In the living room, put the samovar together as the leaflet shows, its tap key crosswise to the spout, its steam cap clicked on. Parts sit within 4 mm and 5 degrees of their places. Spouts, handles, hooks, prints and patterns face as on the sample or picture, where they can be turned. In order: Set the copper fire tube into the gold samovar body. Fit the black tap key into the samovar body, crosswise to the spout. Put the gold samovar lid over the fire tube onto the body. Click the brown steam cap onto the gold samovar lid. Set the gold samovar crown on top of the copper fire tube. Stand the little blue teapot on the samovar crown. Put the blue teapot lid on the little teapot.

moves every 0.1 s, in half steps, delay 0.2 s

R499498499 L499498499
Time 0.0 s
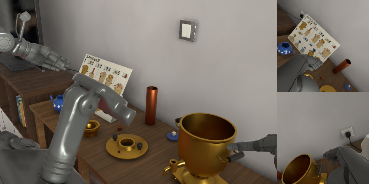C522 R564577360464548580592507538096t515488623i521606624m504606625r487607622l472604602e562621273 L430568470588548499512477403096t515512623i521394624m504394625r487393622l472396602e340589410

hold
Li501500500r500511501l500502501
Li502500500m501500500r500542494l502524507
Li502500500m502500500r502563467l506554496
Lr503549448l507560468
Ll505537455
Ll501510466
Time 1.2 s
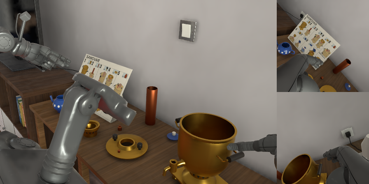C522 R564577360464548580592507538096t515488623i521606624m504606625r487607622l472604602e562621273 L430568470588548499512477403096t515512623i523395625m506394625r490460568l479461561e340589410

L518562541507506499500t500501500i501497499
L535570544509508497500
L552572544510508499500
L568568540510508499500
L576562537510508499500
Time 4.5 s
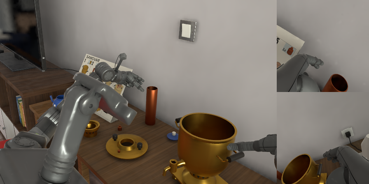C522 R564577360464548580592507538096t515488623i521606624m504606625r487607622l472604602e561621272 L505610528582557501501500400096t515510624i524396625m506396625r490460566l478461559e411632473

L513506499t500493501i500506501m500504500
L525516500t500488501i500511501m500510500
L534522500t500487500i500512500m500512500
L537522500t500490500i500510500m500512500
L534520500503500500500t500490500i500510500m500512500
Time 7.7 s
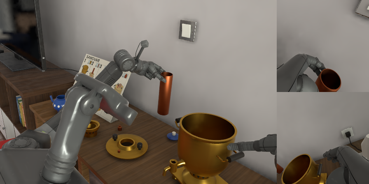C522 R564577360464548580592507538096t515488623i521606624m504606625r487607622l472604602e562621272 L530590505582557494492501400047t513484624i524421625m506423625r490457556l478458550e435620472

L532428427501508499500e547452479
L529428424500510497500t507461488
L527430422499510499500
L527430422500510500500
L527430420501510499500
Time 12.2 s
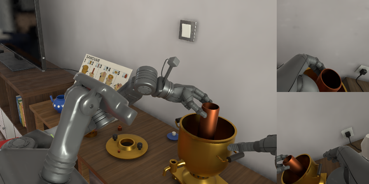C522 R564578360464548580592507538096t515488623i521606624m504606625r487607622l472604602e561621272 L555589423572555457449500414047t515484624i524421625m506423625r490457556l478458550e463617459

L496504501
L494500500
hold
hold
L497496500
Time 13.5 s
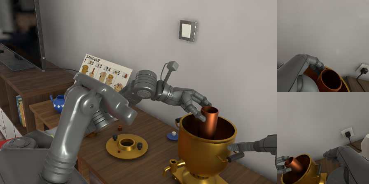C522 R564577360464548580592507538096t515488623i521606624m504606625r487607622l472604602e561621272 L555592423572555457449500414051t514487625i524420626m506422626r490457556l478458550e462619459

L484488510t500508500i500493500m500492500r500501504l500501503
L473478515t500510500i500488500m500488500r500501503
L460468522t500507500i500491500m500492500r500502506l501502506
L455464525i500497500r500501504l500501503
L460474525499500496500i500503500
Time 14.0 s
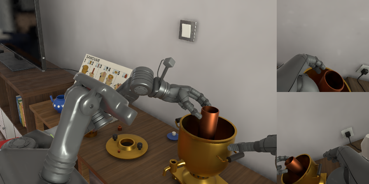C522 R564577360464548580592507538096t515488623i521606624m504606625r487607622l472604602e561621272 L552589425572555457449500414070t515495625i524409626m506411626r490458559l478459553e460618460

L472492522497500494500r500500502l500500502
L480506520496500493500t500499500r500500502
L484508515496502493500r500500502
L489506508r500500502l500500502
L494500503499500499500
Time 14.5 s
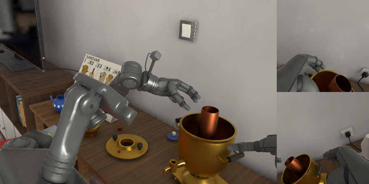C522 R564578360464548580592507538096t515488623i521606624m504606625r487607622l472604602e561621272 L544586431574551456449500414071t515496625i524410626m506410626r490459564l478460558e454619464

Le496498504
Lr500501501l501501501
L497498500
R494494500 L496494499
R492480497501500499500e496486496 L493478496501500499500e511502486
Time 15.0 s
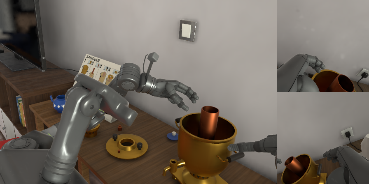C522 R564577360464548580592507538096t515488623i521606624m504606625r487607622l472604602e562621272 L544587432574550455448500414071t515496625i524410626m506410626r490460566l479461560e452621465

R492460494e487466490 L492458494501500496500e519496470
R490444493e483448489 L492442494e519486459
R492444497501500499500e483446491 L493444499e516480456
R499450504e484448493 L499452501e514480458
R504462507499500501500e486454491 L504466504e512484458
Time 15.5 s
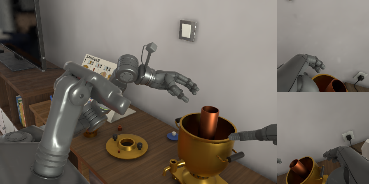C522 R563568358464548580592506538096t515488623i521606624m504606625r487607622l472604602e560614271 L542577431575548455448502415071t515496625i524410626m506410626r490460566l479461560e455619460

R507478507e480462483 L506482509499500501500e506494458
R506496506499500501500 L504498507499500501500e509510466
L500506503e510514482
hold
hold
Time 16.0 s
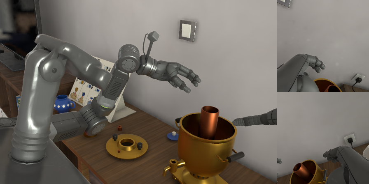C522 R564563359463548580592507538096t515488623i521606624m504606625r487607622l472604602e555603267 L543572432574549455448500415071t515496625i524410626m506410626r490460566l479461560e457616450

hold
L494492497500500500500
Lt500502500i499497500m500507498
L497498500t500507500i496492500m499527488
Lt500513499i494487499m499539470
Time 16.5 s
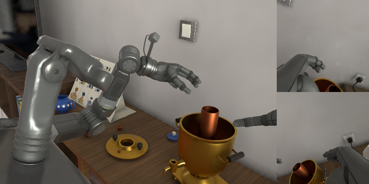C522 R564563360463548580592507538096t515488623i521606624m504606625r487607622l472604602e556604268 L544572432574549455448500415071t515496625i524410626m506410626r490460566l479461560e458617449

Lt500513498i493488498m500535460
Lt500509498m501518467
Lm501506483
Lt500502500m501502493
Lm500500495
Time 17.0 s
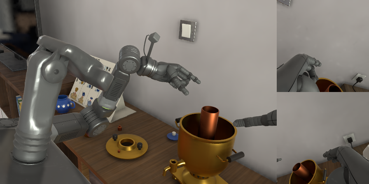C522 R564563360463548580592507538096t515488623i521606624m504606625r487607622l472604602e556604268 L544572432574549455448500415071t515511623i516395624m506456581r490460566l479461560e458617449

hold
L501498501t500491502i499503501
L515500510500496497500t500488502i499508502m500500499e494492506
L534506520500492497500t500489501i500511502e491490508
L549514533500488494500t500489500i500512501e499498501
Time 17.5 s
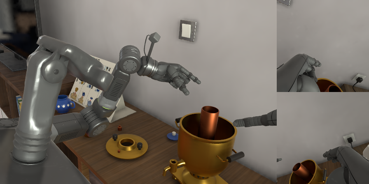C522 R564563360463548580592507538096t515488623i521606624m504606625r487607622l472604602e556604268 L544572432575549455448500414066t515507624i515396624m506456575r490460566l479461560e458617449

L559524540500486492500t500491499i500510499e510512490
L562536549499484490500t500490499i500509499e507520490
L559548554499486493500t500495500i500509500e494514500
L552560556499490493500t500495500i500505500e489518503
L543568556499494493500t500495500i500505500l500500499
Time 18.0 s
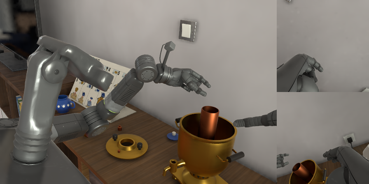C522 R564563360463548580592507538096t515488623i521606624m504606625r487607622l472604602e556604268 L560579443582545464459502409040t515491624i515415625m506456574r490460566l479461560e458618449

L536576554t501484499i501514499m500500497r500500498l500500498
L529580550499502496500t500499500i500503500m501500500r500499500l500499500
L521586547497504497500t500504500i500496500m500500501r500500501l500500501
L512588544497506497500r500500501
L507590541499508499500
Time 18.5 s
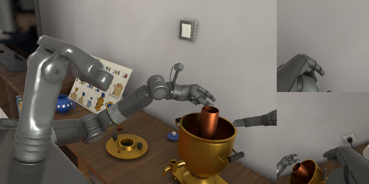C522 R564563360463548580592507538096t515488623i521606624m504606625r487607622l472604602e556604268 L571599457584541465460503408026t515482624i515425625m507456573r490460565l479461559e456625448

L502594537499508499500
L497592531499508499500
L494590525499510499500
L493578521497508500500
L491570517497506500500
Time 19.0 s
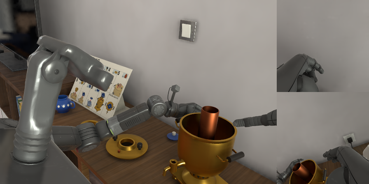C522 R564563360463548580592507538096t515488623i521606624m504606625r487607622l472604602e556604268 L572624466582539458454502411034t515487624i515419625m506456574r490460566l479461560e450635447

L491558511499506499500
L491550506499504499500
L496538501499502499500
L500526497
L500512497
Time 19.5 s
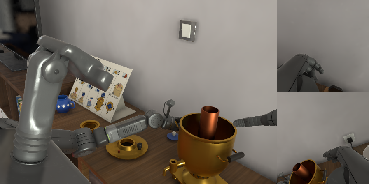C522 R564563360463548580592507538096t515488623i521606624m504606625r487607622l472604602e555604268 L571641469580538453449500414034t515487624i515419625m506456574r490460566l479461560e447640446

hold
hold
L513504493500502500500t500496500i500503500
L527512485t500494500i500505500
L536516479500502500500i500505500
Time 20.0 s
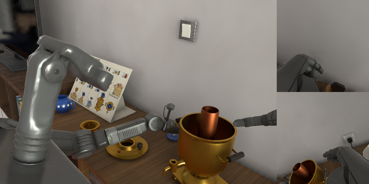C522 R564563360463548580592507538096t515488623i521606624m504606625r487607622l472604602e555604268 L571644469580538453449500414034t515487624i515419625m506456574r490460566l479461560e447641445

L531514481t500496500i500505500
L526510483t500497500i500505500
L519506487t500497500i500505500
Lt500497500i500505500
L500498497t500496500i500505500
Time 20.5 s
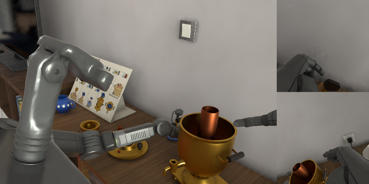C522 R564563360463548580592507538096t515488623i521606624m504606625r487607622l472604602e556604268 L580648464579538451447500415023t515480624i515427625m506456574r490460566l479461560e455639441

Li500505500
Lt500496500i500505500
Lt500496500i500505500
Lt500496500i500505500
Lt499496500i500505500
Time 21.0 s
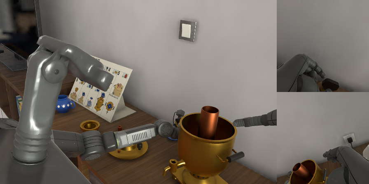C522 R564563360463548580592507538096t515488623i521606624m504606625r487607622l472604602e556604268 L581648464579538452448500415015t516475624i516434625m506456574r490460566l479461560e456639440

Lt499496500i500505500
Lt499496500i500505500
Lt500496500i500505500
Lt500496500i500506500
Lt500496500i501506500
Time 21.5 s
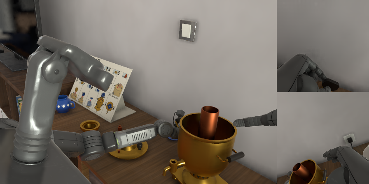C522 R564563360463548580592507538096t515488623i521606624m504606625r487607622l472604602e556604268 L581648464579538452448500415005t515469624i516442626m506456574r490460566l479461560e456639440

Lt500496500i501505499
Lt501497499
Lt501492498i501508497m500500498r500500498l500499498
Lt501488496i502512495m500500497r500500497l501500497
L499494499t501487496i502512495m500500497r500500497l501499497
